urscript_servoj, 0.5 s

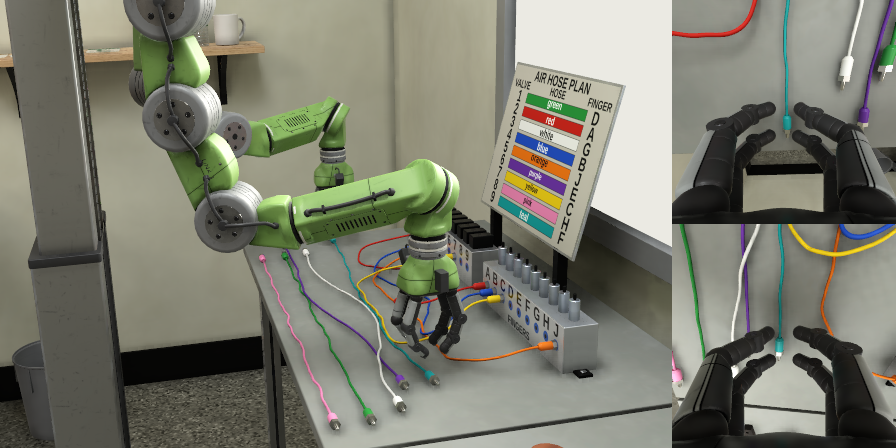R joints 18 1 8 95 133 131 105, 434 -312 855, 0 0 -100, 98 17 0, 20, tips 19 -17 147, 18 18 147, -18 18 146, -18 -18 146. L joints 30 -5 41 60 141 118 106, 445 407 856, 0 -1 -100, -100 8 0, 19, tips 19 18 146, 18 -17 147, -18 -18 147, -18 18 147. Torso joints 811. Base. Camera 26 -1530 1429, 20 94 -28, 97 -22 -4
servoj([0.3167, 0.0214, 0.1335, 1.6591, 2.3181, 2.2803, 1.8239]) # right
rq_move(215) # right
set_thumb([0.019, -0.017, 0.147]) # right
set_index([0.018, 0.018, 0.147]) # right
set_middle([-0.018, 0.018, 0.146]) # right
set_ring([-0.018, -0.018, 0.146]) # right
servoj([0.5268, -0.0853, 0.7116, 1.0394, 2.4613, 2.0510, 1.8500]) # left
rq_move(216) # left
set_thumb([0.019, 0.018, 0.146]) # left
set_index([0.018, -0.017, 0.147]) # left
set_middle([-0.018, -0.018, 0.147]) # left
set_ring([-0.018, 0.018, 0.147]) # left
set_torso([0.811])
set_base([0.000, 0.000, 0.0000])

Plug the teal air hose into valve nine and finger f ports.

servoj([0.3393, 0.0217, 0.1019, 1.6465, 2.3646, 2.2069, 1.9265]) # right
rq_move(216) # right
set_ring([-0.018, -0.018, 0.147]) # right
servoj([0.5501, -0.0645, 0.6572, 1.0338, 2.4909, 1.9854, 1.9490]) # left
set_index([0.018, -0.018, 0.147]) # left
set_middle([-0.018, -0.017, 0.147]) # left
set_ring([-0.018, 0.018, 0.146]) # left
